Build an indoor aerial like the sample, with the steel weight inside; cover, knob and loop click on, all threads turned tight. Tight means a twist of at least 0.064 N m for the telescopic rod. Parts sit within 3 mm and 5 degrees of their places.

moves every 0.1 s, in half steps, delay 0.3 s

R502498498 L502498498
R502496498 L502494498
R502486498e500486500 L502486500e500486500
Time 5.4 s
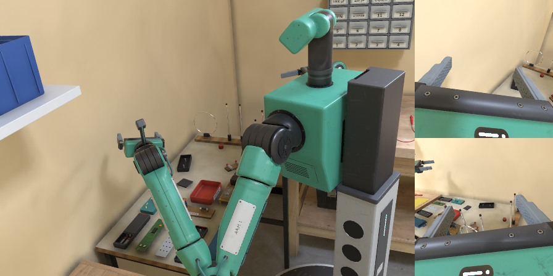C527 R571640648401508489489497599110e663712618 L431634538467507594593520531110e488700438

R502472500e500472498 L502472500e502474500
R502460500e500462498 L502460498e502462500
R502454498e500456504 L502452498e496456500
R502446498e501452512 L502446498e490452499
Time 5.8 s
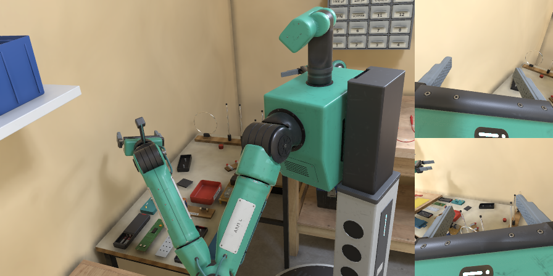C527 R571638647401508489489497599110e663711618 L431633538467507594593520531110e488699438

R502450498e502456508 L502450498e494454500
R502458498e500460500 L502456500e500458500
R502460498e498460498 L502460500e502460500
R502458500e500460500 L502458498e502460500
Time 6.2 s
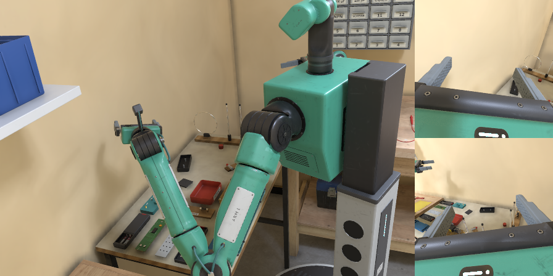C527 R571627648401508489489497599110e663702619 L431621538467507594593520531110e487690438

R502458500e500460500 L502458498e502460500
R502456498e500458502 L502456498e498458500
R502458498e500460500 L502458498e500458500
R502458498e500460500 L502458498e500460500
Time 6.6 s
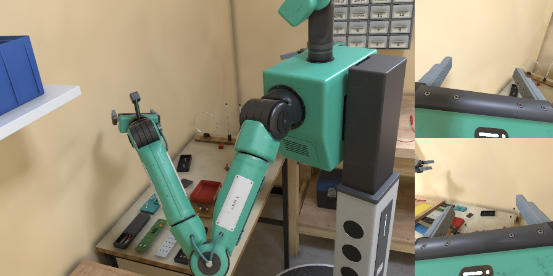C527 R571618648401508489489497599110e663692620 L431612538467507594593520531110e487680438

R502460498e500460498 L502458500e502460500
R502458498e500458500 L502456500e500458500
R502460500e498460496 L504460498e502460500
R502468500e497466488 L504468498e510466501
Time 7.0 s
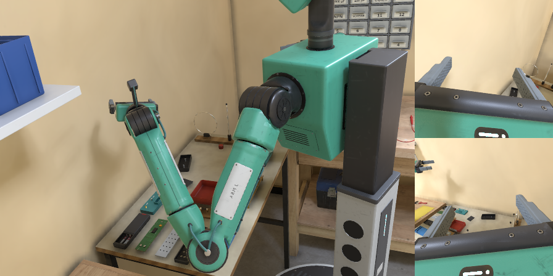C527 R571609647401508489489497599110e663683620 L431603538467507594593520531110e487671438

R502482498e499478486 L502482498e510480503
Le504494502
hold
R502498500
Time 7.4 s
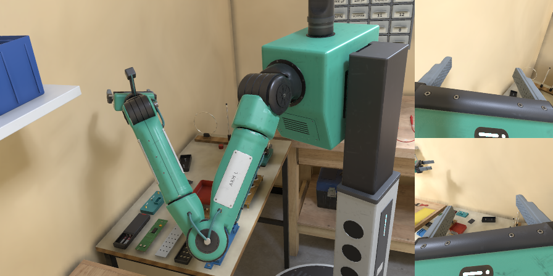C527 R571602648401508489489497599110e663675619 L431596538467507594593520531110e487663438

hold
hold
B499497501
B494488505
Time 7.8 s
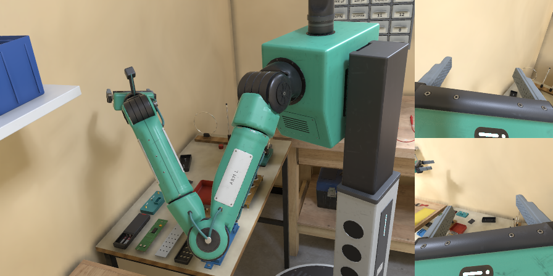C527 R571601648401508489489497599110e663674618 L431596538467507594593520531110e488662438

B487475510
B481462515
B477453518
B476450520
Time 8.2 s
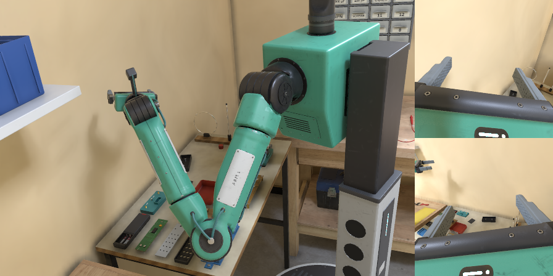C527 R572601648401509488488497599110e665674619 L433597537466507594593520532110e491662439

B477453519
B480459517
B485469513
B492482507
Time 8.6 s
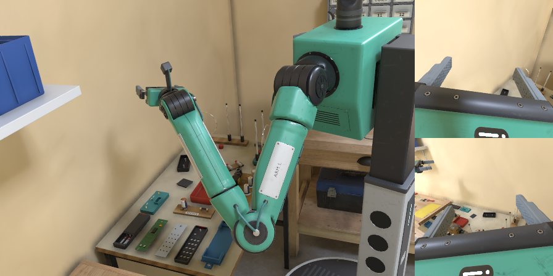C527 R587601655402508483483497599110e679674630 L454595538462507592591521536110e515662441

hold
hold
hold
hold
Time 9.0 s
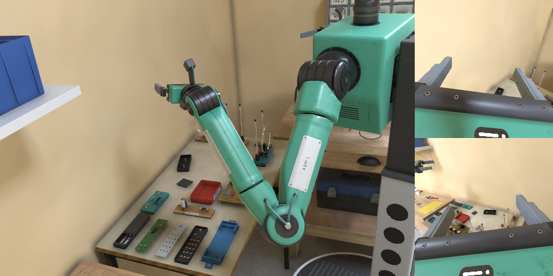C527 R597601661402508479479497598110e690674640 L468595538458507591589521540110e533662444

hold
hold
hold
hold
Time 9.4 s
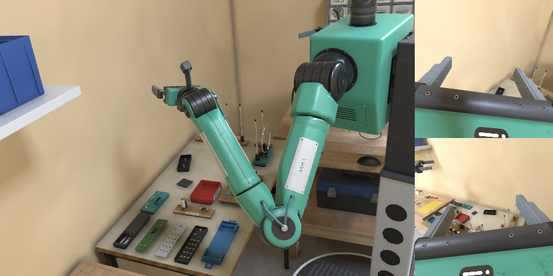C527 R595601660402508479479497598110e689674640 L466596538458507591590520540110e533662444

hold
hold
L501518516494502498500
L498542534488502497494
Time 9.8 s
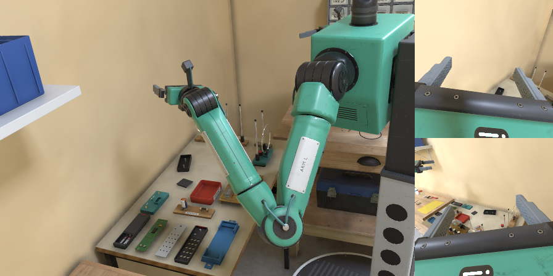C527 R595601660402508479479497598110e690674640 L466596538458507591590520540110e533662444

L495564550484502495500
L493580560480504493496
L492588566478506493500
L492590568476506493496
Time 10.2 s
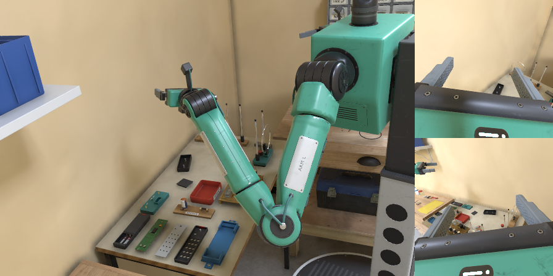C527 R595601660402508479479497598110e690674640 L466602543459513590590521538104e532661444

L492590570476506493500
L494590570476508493496
L494590568476508491500
L492590570476508491496
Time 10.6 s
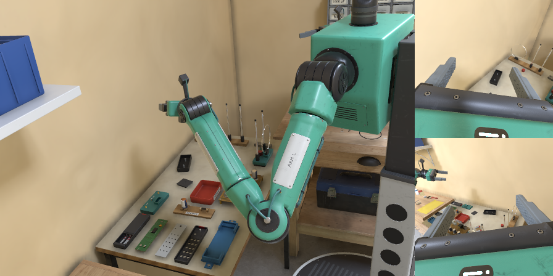C527 R595601660402508479479497598110e690674640 L463622558464530588593521530097e526659445

L492590570476508491500
L494588568476508491496
L494588568478508493500
L494588568478508493496
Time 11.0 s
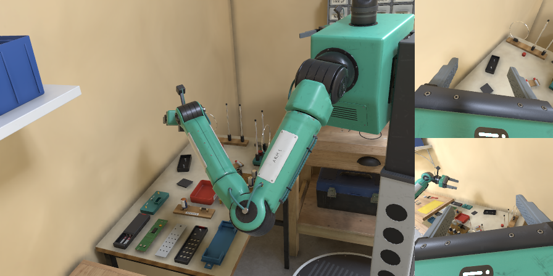C527 R595601660402508479479497598110e690674640 L461642573472548583596520521089e517658453

L494588568478510491500
L492588568478510491496e477516585
L492588568478510491500e481514589
L492588568478510491496e483508589
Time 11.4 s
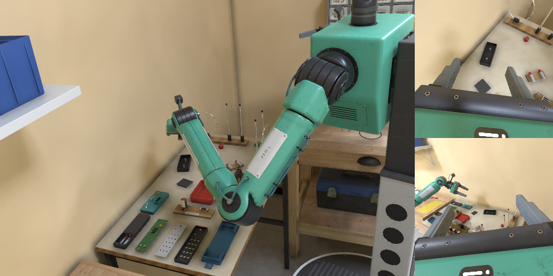C527 R595601660402508479479497598110e690674640 L459662588480563575598516512081e510662468

L492586566478508491500e483504589
L495586564478508491497e485500593
L495582562480510491500e487496593
L493574556482510491500e489492590
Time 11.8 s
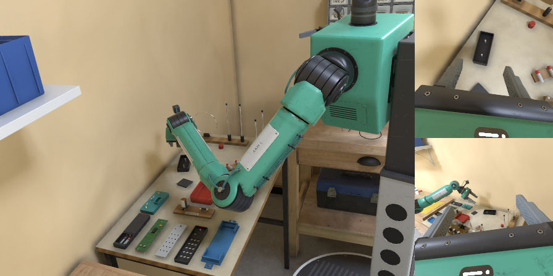C527 R595601661402508479479497598110e690674639 L456682604491575565599510502073e506664486

L496558544486506493500
L498538530490504495500
L499518514
L500504502500500500497
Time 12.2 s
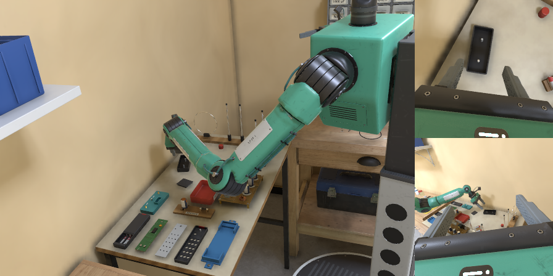C527 R595601661402508479479497598110e690674639 L455700617502584554600502494070e503664506

L500498496500500500497
L500498496
hold
hold
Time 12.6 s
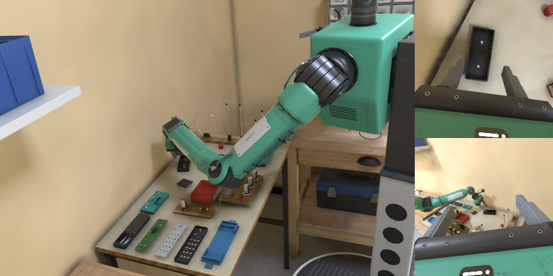C527 R596601661402508479479497598110e690674640 L454704620504586551600500493067e502662513

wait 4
L502496496
hold
hold
L500498498
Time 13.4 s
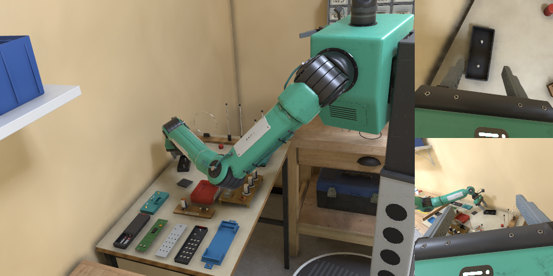C527 R596601661402508479479497598110e690674640 L454704620504586551600500493067e502662513

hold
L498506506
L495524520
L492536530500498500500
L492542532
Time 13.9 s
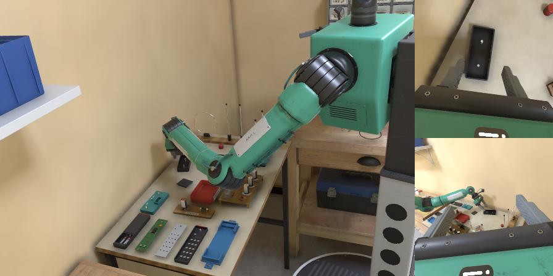C527 R596601661402508479479497598110e690674640 L454704620504586551600500493067e502662513

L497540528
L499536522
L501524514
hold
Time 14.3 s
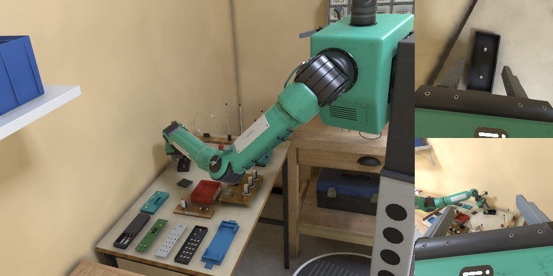C527 R595601661402508479479497598110e690674640 L452712626504586551600500494067e503662520

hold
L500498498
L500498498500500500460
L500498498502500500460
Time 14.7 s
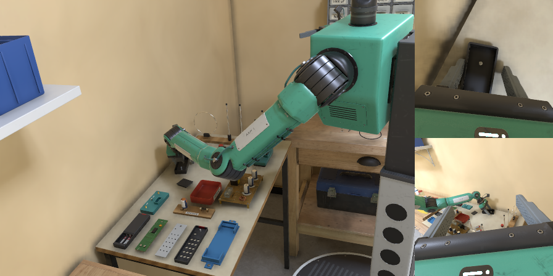C527 R596601661402508479479497598110e690674640 L453717629503586551600500494067e504662525

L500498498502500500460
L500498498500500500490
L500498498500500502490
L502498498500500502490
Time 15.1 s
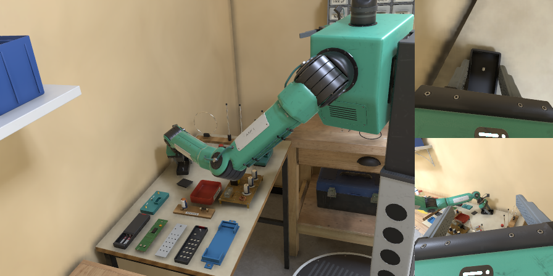C527 R596601661402508479479497598110e690674640 L452717629503586552600500494051e504662525

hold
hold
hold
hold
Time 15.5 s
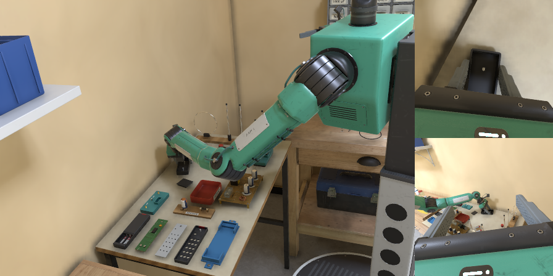C527 R596601661402508479479497598110e690674640 L453717629503586551600501494051e504662525

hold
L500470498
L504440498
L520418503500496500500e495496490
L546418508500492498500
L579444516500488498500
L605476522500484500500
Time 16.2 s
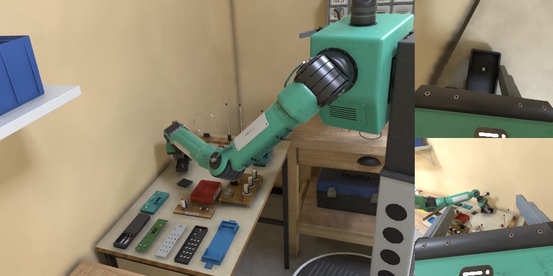C527 R595601661402508479479497598110e690674640 L452713629502586551600501494051e503661523

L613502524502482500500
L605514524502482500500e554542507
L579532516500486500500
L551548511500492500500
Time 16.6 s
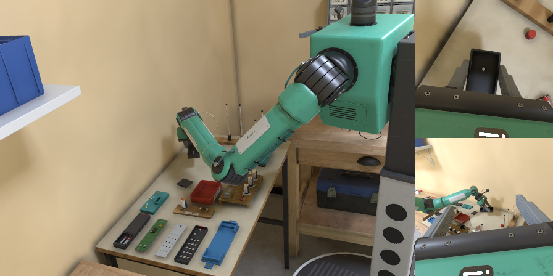C527 R596601661402508479479497598110e690674639 L465699632499586551600500501051e506665520

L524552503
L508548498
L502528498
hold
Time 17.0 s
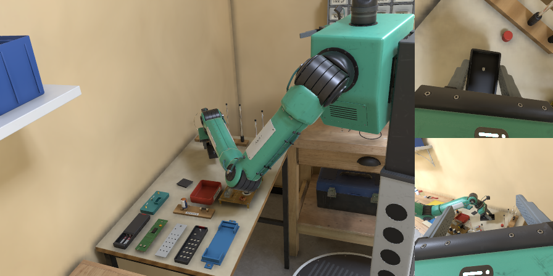C527 R596601661402508479479497598110e690674639 L486706637492586551599501514051e516672521

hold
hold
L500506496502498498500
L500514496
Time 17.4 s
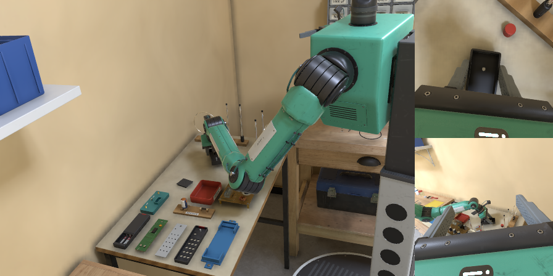C527 R596601661402508479479497598110e690674639 L486713638492586551599501514051e518674521

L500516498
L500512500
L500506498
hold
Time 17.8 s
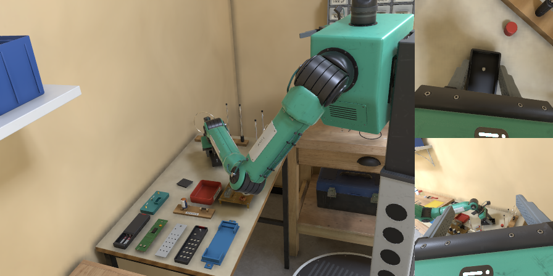C527 R596601661402508479479497598110e690674639 L487715638492585552599500515051e519674520

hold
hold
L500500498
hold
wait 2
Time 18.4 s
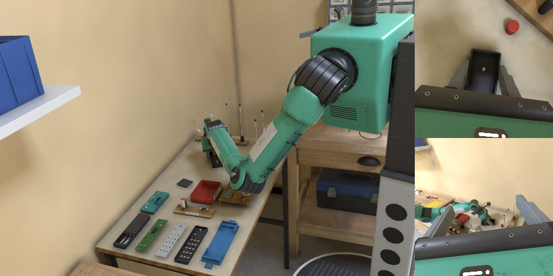C527 R596601661402508479479497598110e690674639 L486717638492585551599500515051e519674521

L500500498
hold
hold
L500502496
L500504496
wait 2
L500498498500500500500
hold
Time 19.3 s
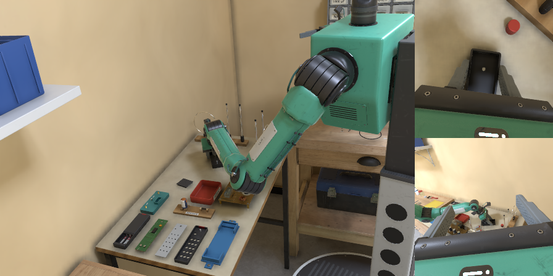C527 R596601661402508479479497598110e690674639 L486718638493586551599500515051e519674521

hold
hold
L500498498500500500511
hold
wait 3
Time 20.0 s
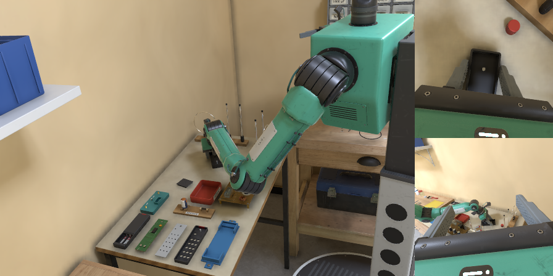C527 R596601661402508479479497598110e690674639 L486718638493586551599500515062e519674521

hold
L500498496500500500460
L500498496500500500460
L500498498500500500490
L500498498500500500490
L500498498500500500490
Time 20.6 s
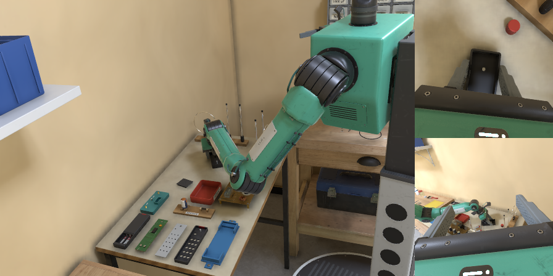C527 R596601661402508479479497598110e690674639 L486718638493586551599500515051e519674521

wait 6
L496486502502502502500
L488476507502504502500
L473480521500508500500
L460492530500512500500
L462500528500510500500
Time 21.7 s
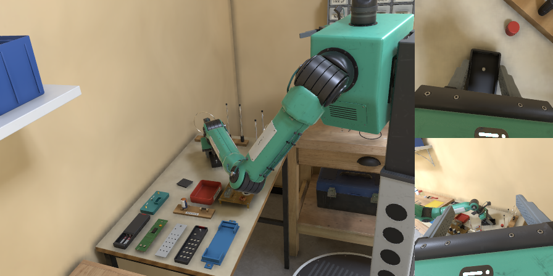C527 R596601661402508479479497598110e690674639 L486716638493585552599500514051e519674521

L473508519500506500500
L487514509
L498518500
L500512496
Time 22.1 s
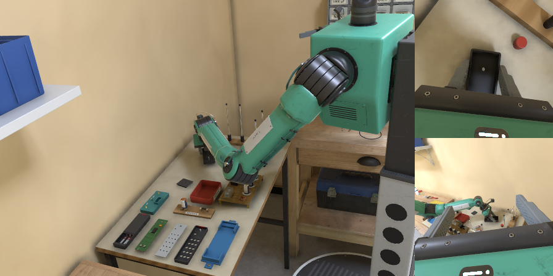C527 R595602661402508479479497598110e690674639 L478715644497586552600500507051e514669528

hold
hold
L500498498500500500500
hold
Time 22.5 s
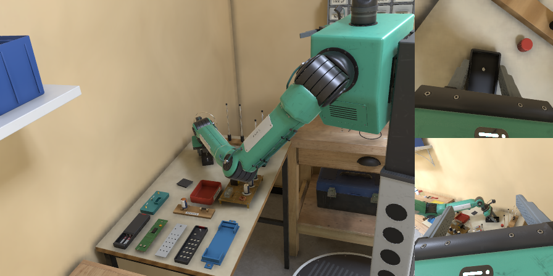C527 R596601661402508479479497598110e690674639 L477717645497585552600500506051e514668530

hold
hold
L500498498500500500511
hold
hold
